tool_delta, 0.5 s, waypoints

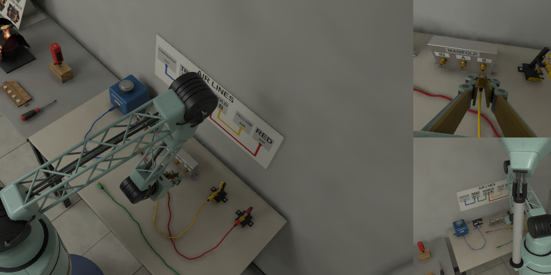R 81 1564 801, 49 69 53, 73 1 -69, 13. Base. Camera 2455, 12 83 55, 99 -14 0

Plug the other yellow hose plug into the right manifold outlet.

R506499507499500501487 B500500500
